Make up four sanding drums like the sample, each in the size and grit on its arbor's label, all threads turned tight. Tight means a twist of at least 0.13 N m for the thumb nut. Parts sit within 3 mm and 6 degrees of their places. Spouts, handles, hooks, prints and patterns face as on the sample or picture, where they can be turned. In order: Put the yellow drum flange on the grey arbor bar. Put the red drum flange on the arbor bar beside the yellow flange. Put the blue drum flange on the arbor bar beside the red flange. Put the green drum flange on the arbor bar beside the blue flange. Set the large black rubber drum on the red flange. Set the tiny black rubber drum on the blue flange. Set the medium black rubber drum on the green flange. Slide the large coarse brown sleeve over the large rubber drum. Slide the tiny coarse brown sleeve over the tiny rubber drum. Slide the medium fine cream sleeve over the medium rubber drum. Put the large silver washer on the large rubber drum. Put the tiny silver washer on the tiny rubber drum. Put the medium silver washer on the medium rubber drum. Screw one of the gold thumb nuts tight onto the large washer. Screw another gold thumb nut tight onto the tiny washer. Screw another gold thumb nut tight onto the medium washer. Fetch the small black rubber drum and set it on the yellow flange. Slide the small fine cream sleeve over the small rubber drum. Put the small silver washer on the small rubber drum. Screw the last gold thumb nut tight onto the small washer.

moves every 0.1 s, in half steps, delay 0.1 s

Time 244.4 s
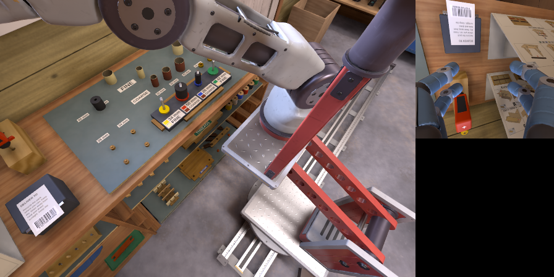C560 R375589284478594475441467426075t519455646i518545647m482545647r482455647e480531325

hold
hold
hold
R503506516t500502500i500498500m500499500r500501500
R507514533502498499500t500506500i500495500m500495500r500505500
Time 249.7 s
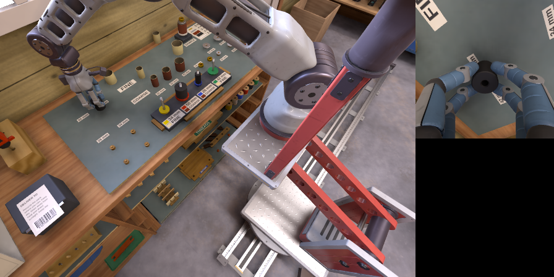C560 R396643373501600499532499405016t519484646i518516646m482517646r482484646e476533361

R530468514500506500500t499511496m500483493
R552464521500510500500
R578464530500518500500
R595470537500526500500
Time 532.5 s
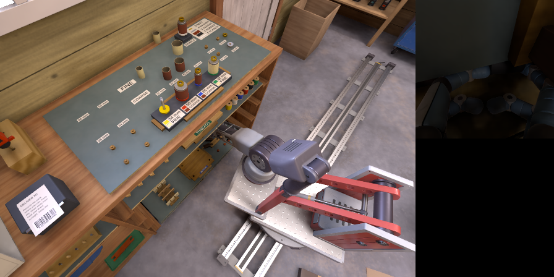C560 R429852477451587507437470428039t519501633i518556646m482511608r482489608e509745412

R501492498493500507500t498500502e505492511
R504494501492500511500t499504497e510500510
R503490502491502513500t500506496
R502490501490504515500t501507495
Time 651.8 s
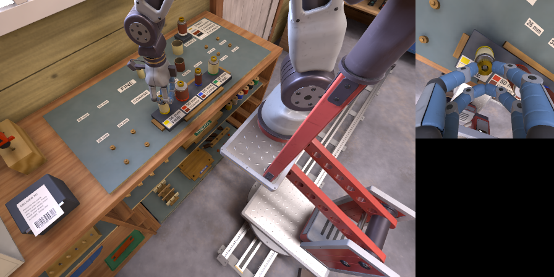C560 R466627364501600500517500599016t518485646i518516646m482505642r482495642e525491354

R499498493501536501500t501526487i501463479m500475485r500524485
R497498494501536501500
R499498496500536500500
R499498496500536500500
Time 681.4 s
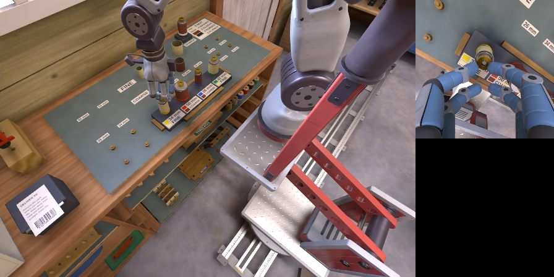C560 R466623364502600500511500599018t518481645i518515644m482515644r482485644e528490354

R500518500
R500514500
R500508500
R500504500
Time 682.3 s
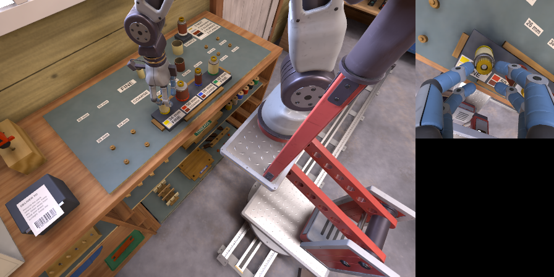C560 R466627364502600500513500599028t518478647i518522647m482522646r482478647e525491354

R499500499500506500500t500505500i500495500m500494500r500505500
R500500500500506500500t500500499i500501500m500495500r500505500
R500502500500504500500t500503499i500496499m500499500r500501500
R500502500500504500500t500514495i500481493m500485494r500515494
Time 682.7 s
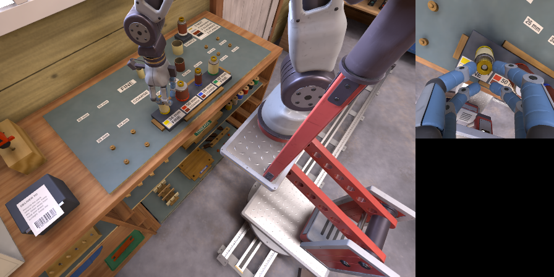C560 R466627364502600500517500598022t518481647i518519647m482515646r482486647e525491354

R500500500500506500500t500524489i500468484m500472485r500528484
R500500497500512500500t500530484i500460476m500466478r500535477
R500500497500516500500t500529485i500462478m500474484r500526483
R500500497500518500500t500527486i500463479m500476485r500525485
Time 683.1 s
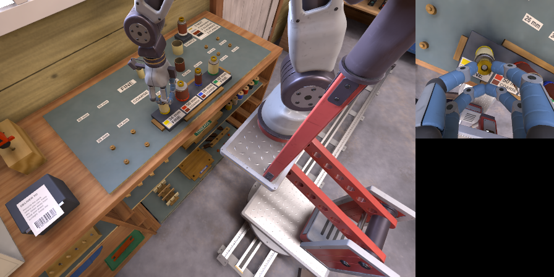C560 R466627364502600500524500597016t519484646i518516646m482505642r482495642e525491354

R499500499500518500500r500524485
R499500499500516500500t500526487m500477486r500524486
R499500499500514500500i500464480
R499498499500510500500i500465480r500523486
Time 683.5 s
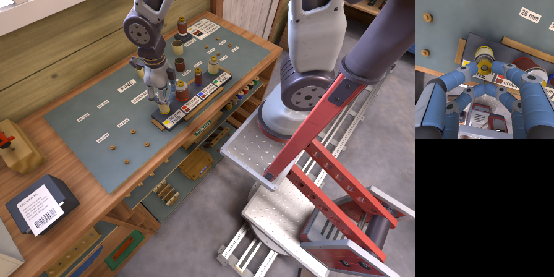C560 R466627363502600500535500594016t518484646i518516646m482505642r482495642e524492354

hold
R500500500t501525488i500465481m500478487
hold
Ri500466481r500522487
R500500500500508500500
R499500499500518500500t500524488i500466482m500479488r500521487
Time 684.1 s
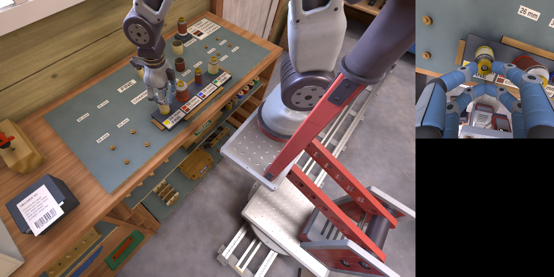C560 R466627363502600500539500592016t518484646i518516646m482505642r482495643e524492354

R499500496500522500500
R499500496500522500500
R499500499500520500500
R499500499500520500500
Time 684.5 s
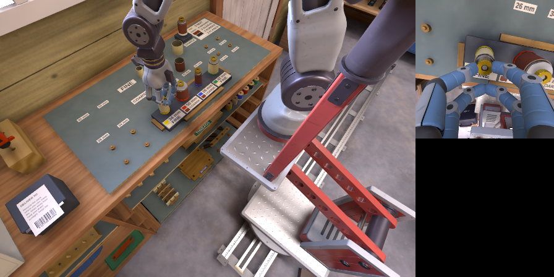C560 R465627362502600500550500586016t517485646i518516646m482505643r482495643e524492354

hold
R499500499500506500500
hold
Rt502524489i499467482r500521488
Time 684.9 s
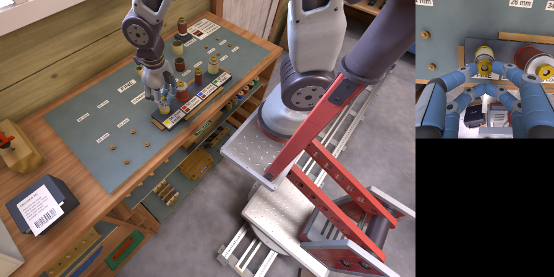C560 R465627362502600499558499582016t517485646i518516647m482505643r482495643e524492354

Ri499467482
R500500500500508500500i498467482
R499500499500516500500t502523489i498467482
Ri498467483m500480489r500520488
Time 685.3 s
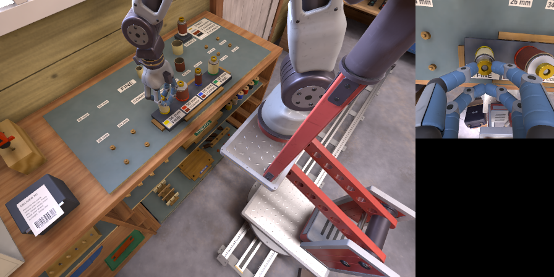C560 R465627362502600499559499580016t517485647i518516646m482505643r482495643e524492354

Ri498468483
Rt501523489i498468483m500481489r500519489
Rt501522489i498468483
Rt501517493i498475489m500485492r500515492
Rt500506498i499491497m500495498r500505498
Rt500499500i500500501m500500501r500499500
Ri500501500m500501500
R500500500500502500500t500499500
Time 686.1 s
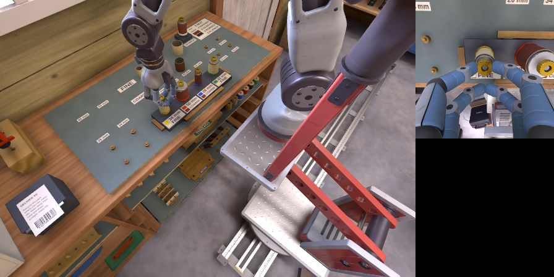C560 R465627362502600499563499578018t518483647i518518647m482507643r482494643e524492354

Ri500500499m500501499r500500499
Rt500498500i500502500m500502500r500498500
Rt501493499i500506499m500510501r500490501
Rt501492499i500507499m500513502r500487502
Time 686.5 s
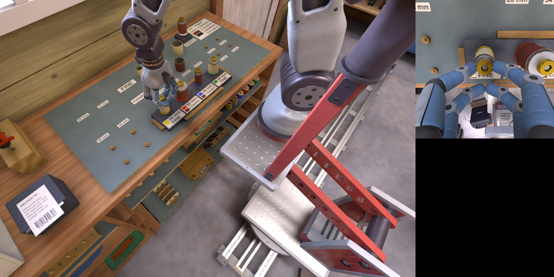C560 R465627362502600499564499577022t518482647i518519647m482508643r482493643e524492354

Rt501496500i500504500m500512503r500487503
Ri500501500m500508502r500491502
hold
Rt500501500r500497501
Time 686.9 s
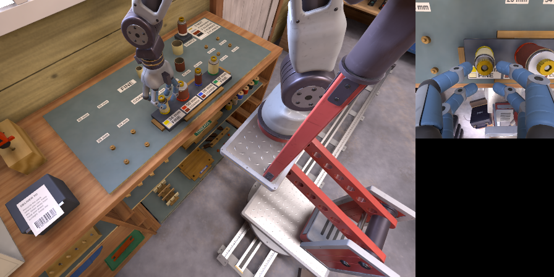C560 R465627362502600499564499577034t519475647i518525647m482521646r482479646e524492354

hold
Rm500501501
hold
Rm500501500
R500498500t500499500i500501500m500502500r500498500
R500484500t500495500i500505500m500505500r500495500
R500466500t500492500i500508500m500509500r500491500
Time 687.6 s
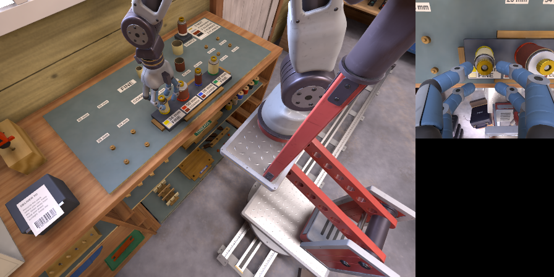C560 R465626362502600499564499577033t519476647i518525647m482524647r482476647e524492354

R501444499t500489500i500510500m500511500r500489500
R500428500t500490500i500510500m500510500r500490500
R500418500
R500418500m500504500
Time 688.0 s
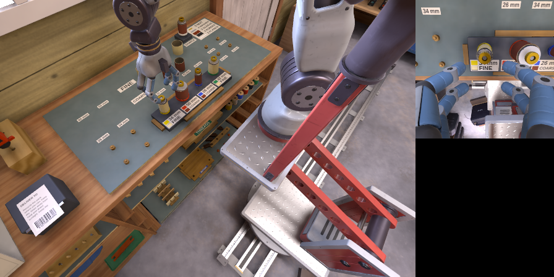C560 R465614362501600499564500577056t519464647i518535647m482535647r482464647e532488352

R500432500
R500452500
R500474500
R500492500
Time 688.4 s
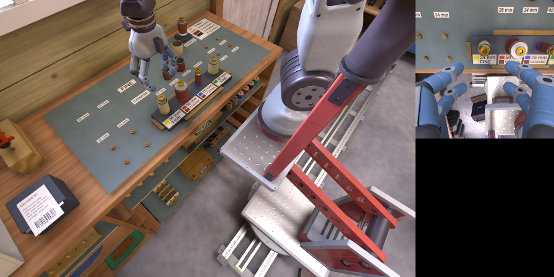C560 R465601362501600499564500577060t519462647i518538647m482538647r482462647e542486351

hold
hold
hold
hold
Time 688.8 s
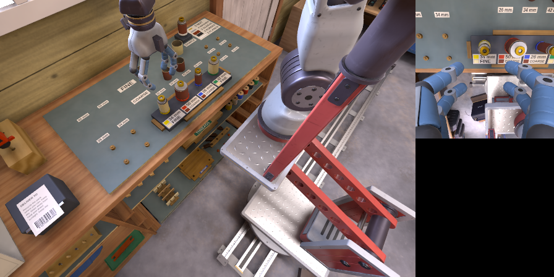C560 R465600362502600499564499577060t519462647i518538647m482538647r482462647e542486351

hold
hold
hold
hold
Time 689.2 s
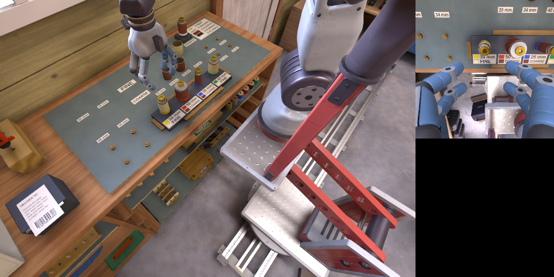C560 R465600362502600499564499577060t519462647i518538647m482538647r482462647e542486351

hold
hold
hold
hold
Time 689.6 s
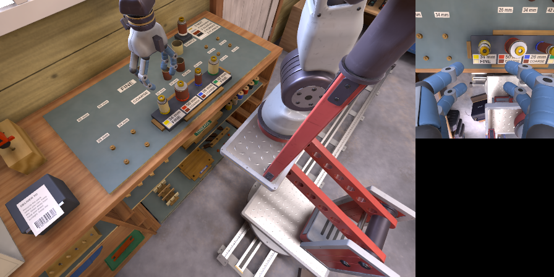C560 R465600362502600499564499577060t519462647i518538647m482538647r482462647e542486351

done
